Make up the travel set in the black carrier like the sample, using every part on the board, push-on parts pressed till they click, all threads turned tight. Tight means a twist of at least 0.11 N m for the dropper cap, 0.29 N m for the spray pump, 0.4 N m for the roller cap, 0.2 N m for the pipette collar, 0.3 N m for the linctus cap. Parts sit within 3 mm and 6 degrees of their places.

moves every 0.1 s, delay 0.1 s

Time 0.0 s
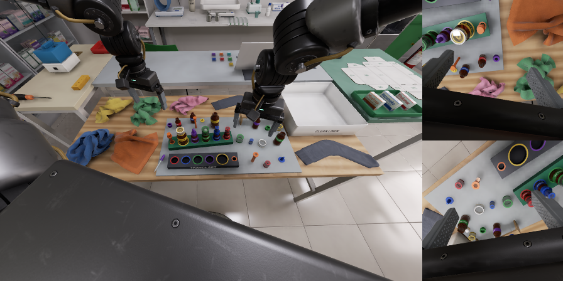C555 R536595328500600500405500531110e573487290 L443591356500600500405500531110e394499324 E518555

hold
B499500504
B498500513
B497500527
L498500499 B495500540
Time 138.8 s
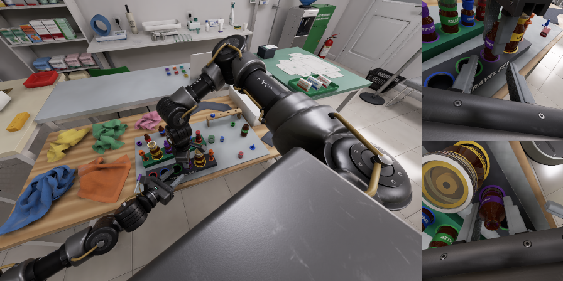C551 R472644334500600500499500400032e516543362 L465639320549531581586501448043e378609227 E464551

R500506500
R500506500
R500504500
hold
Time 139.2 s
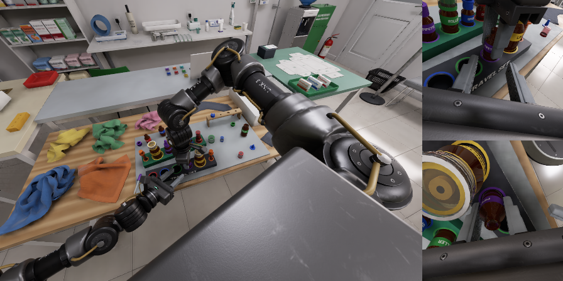C551 R473646334500600500500500400032e516545362 L465639320549531581586501448043e378609227 E464551

hold
R500501499500500501512
hold
R500501500500500500500
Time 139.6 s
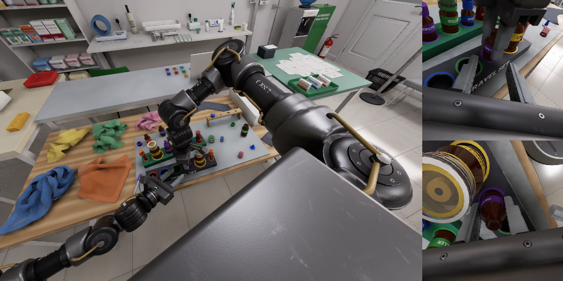C551 R473646334499600500500500400045e516545363 L465639320549531581586501448043e378609227 E464551

R500501500
R500499500
R500487500
R500473500500499500480e503477499
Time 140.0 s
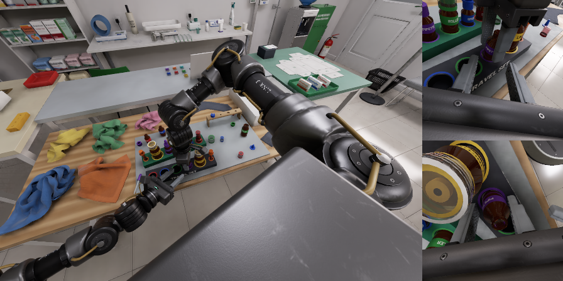C551 R473644334500600500499500400044e516544362 L465639320549531581586501448043e378609227 E464551

R497466500e501471497
R492468498499497500500
R480480496496486500500
R468493495493473501500
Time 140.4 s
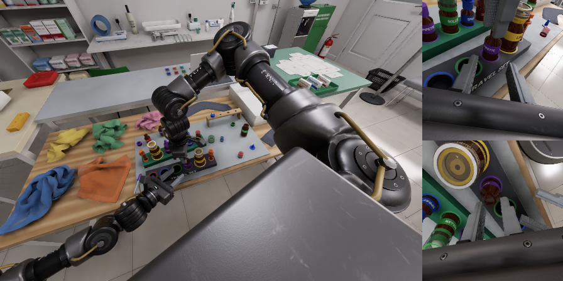C551 R470633333500600499504499400024e517535362 L465639320549531581586501448043e378609227 E464551

R455504493490463503500
R446509492489457505500e464509484
R442511490488455508500e460510480
R440511490488454511500e457511475 L500500499
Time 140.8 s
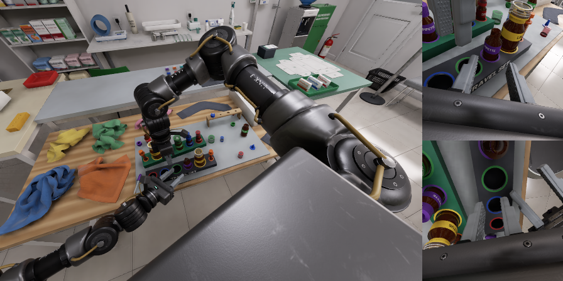C551 R448635330499598482561486422024e502538355 L465639320549531581586501448043e378609227 E464551

R441511491488455513500
R441511491489455514500
R446512491490459515500
R455513490491465515500
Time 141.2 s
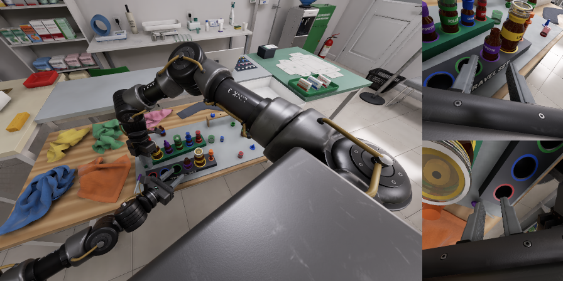C551 R425640325499594465597492475024e483544341 L465639320549531581586501448043e378609227 E464551

R472517492495478510500
R485521492
R495516495
hold
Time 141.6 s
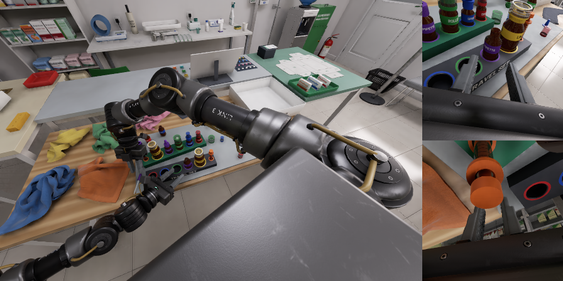C551 R416646322498592460600500495024e476553333 L465639320549531581586501448043e378609227 E464551

hold
R501500500500500500500
hold
hold
R500507497
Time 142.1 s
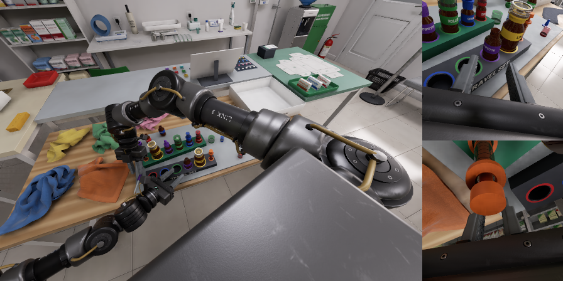C551 R417647322498592460600500495024e476553333 L465639320549531581586501448043e378609227 E464551

R500513494
R500517493
R499515494
R499509496
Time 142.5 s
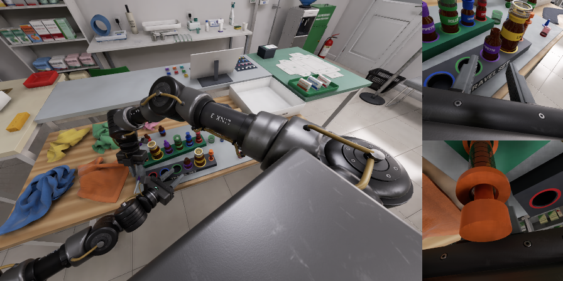C551 R416652320498592460600500495024e475556332 L465639320549531581586501448043e378609227 E464551

R500503498500500501483
R503500500
R506500500
R505500500
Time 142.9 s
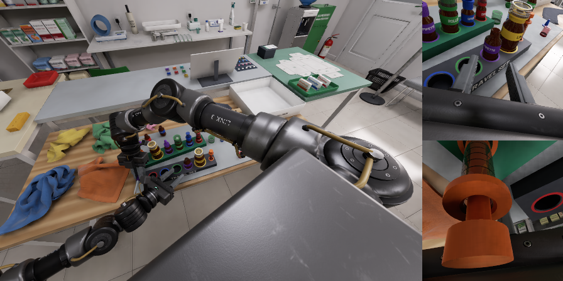C551 R417653320497592460600501495011e476557333 L465639320549531581586501448043e378609227 E464551

hold
hold
R500500500500500499496
R500500500500500500504
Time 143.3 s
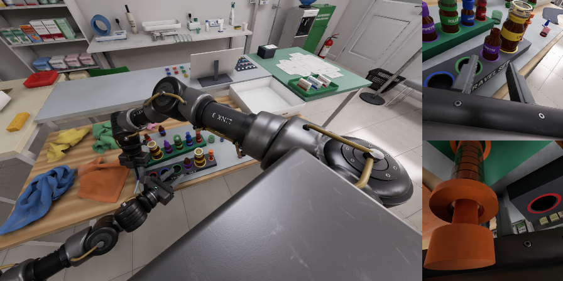C551 R418653320498591460600500495011e476557333 L465639320549531581586501448043e378609227 E464551

R500500500500500500500
hold
hold
hold
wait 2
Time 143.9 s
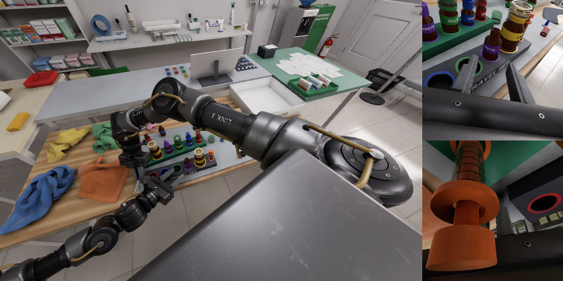C551 R418653320498591460600500495011e476557333 L465639320549531581586501448043e378609227 E464551

hold
R500486500
R500470500
R500451500
R501440499
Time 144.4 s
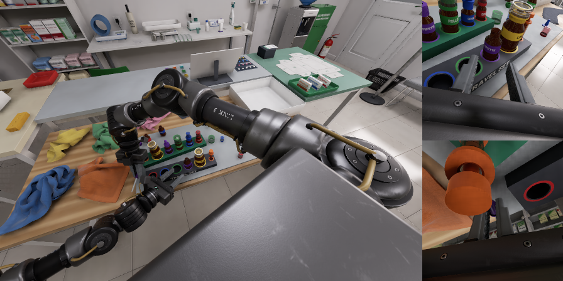C551 R418645320497592460600501495011e477553334 L465639320549531581586501448043e378609227 E464551

R502436500
R503439501499499500500
R508455502498493502500
R513471503497485506500
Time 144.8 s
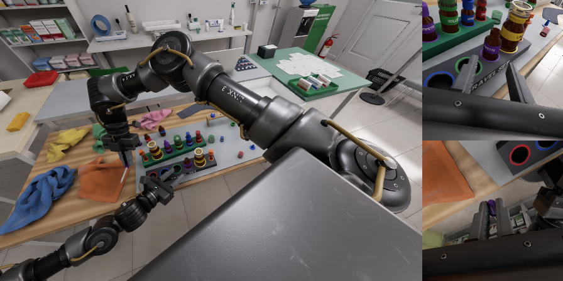C551 R419619320497591459600502498011e483532338 L465639320549531581586501448043e378609227 E464551

R518484504495474513500
R521490505493464518500
R525494505491459522500
R526497505491460523500
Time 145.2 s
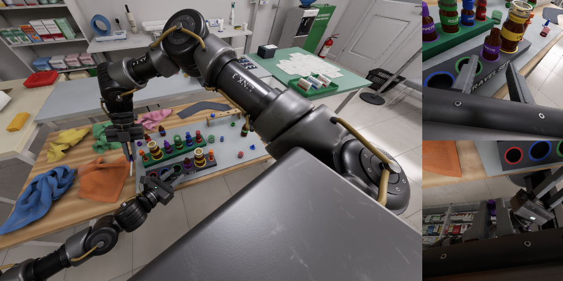C551 R427614322498587450587526541011e491527345 L465639320549531581586501448043e378609227 E464551

R528499506492460525500
R529499507492460527500
R529498507492462528500
R529498507491463529500e525504517
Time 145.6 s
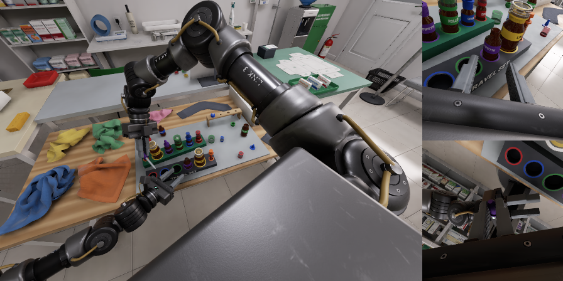C551 R439613324498579439538557573011e501525351 L465639320549531581586501448043e378609227 E464551

R529499507491463531500e526509518
R528499506491464532500e525510516
R528499507492466533500e523509513
R529498507492466534500e523507512
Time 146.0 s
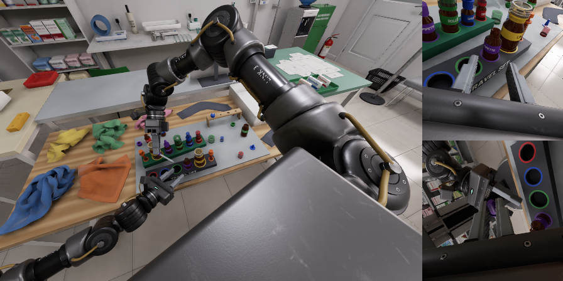C551 R451613327498570429472568567011e512528358 L465639319549531581586501448043e378609227 E464551

R528498506492468535500e521507510
R529498506492469536500e523506510
R528498507492470537500e521508509
R529498508492471538500e521509508
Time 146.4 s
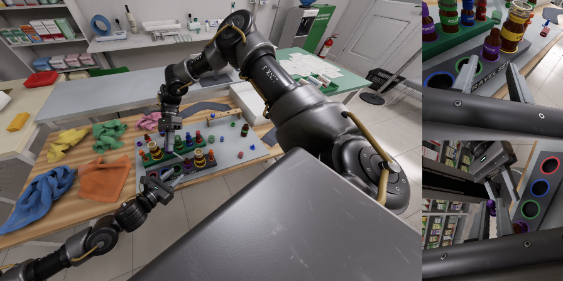C551 R462612330498560420418545535011e522531363 L465639320549531581586501448043e378609227 E464551

R526498506492474537500e518507506
R524501505492477534500
R516506503494484524500
R509510502497492513500
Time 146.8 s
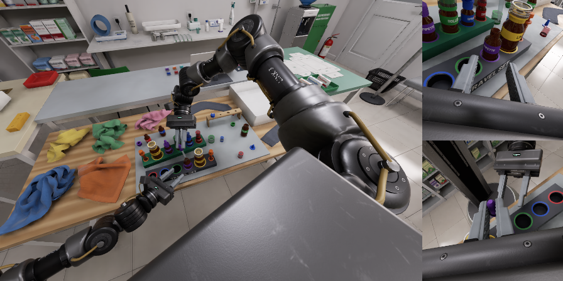C551 R471612332499551414400507505011e527533365 L465639320549531581586501448043e378609227 E464551

R504508501499497505500
hold
hold
hold
R500501500
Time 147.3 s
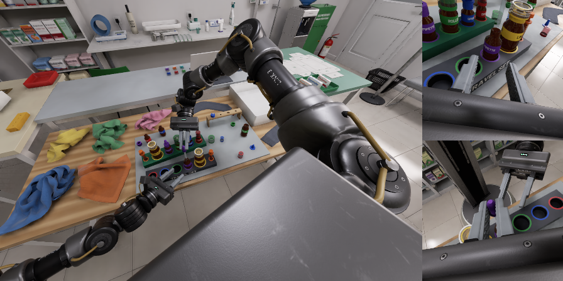C551 R473615333499550413400500501011e527535365 L465639320549531581586501448043e378609227 E464551

R500504500
R500506500
R500506500
R500506500
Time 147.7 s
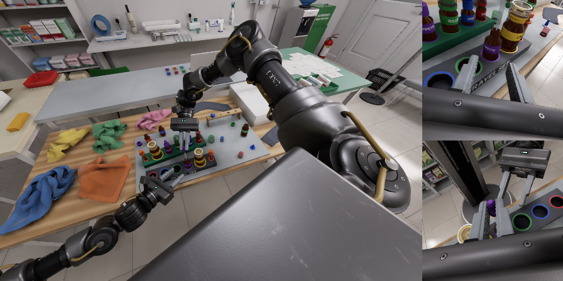C551 R473617333499550413400500501011e527536365 L465639320549531581586501448043e378609227 E464551

R500506500
R500506500
R500505500
hold
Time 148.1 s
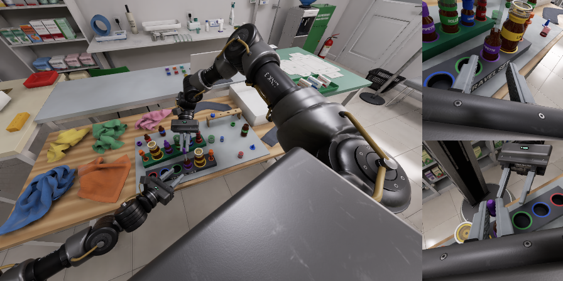C551 R473619333499550413400500501011e526537365 L465639320549531581586501448043e378609227 E464551

hold
hold
R500510500
R500521500
R500527500
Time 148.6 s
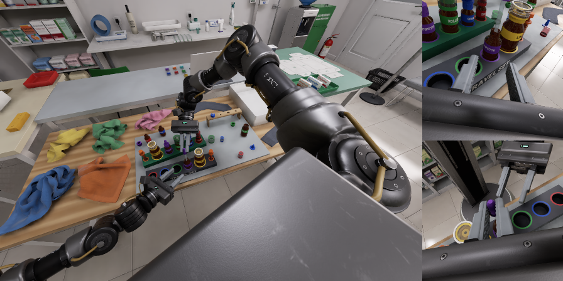C551 R473620333499550413400500501011e525539365 L465639320549531581586501448043e378609227 E464551

R500526500
R500519500
R500511499501500500500
hold
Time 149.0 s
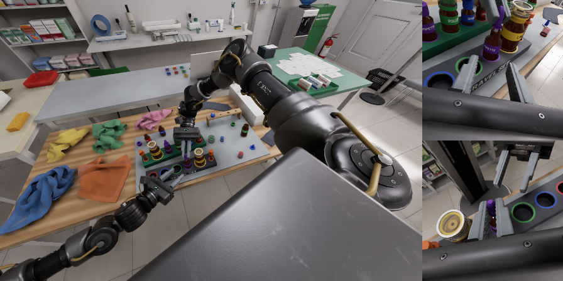C551 R473631333499550413400500501011e522546365 L465639320549531581586501448043e378609227 E464551

R500501499
hold
hold
R500501500500500500512
hold
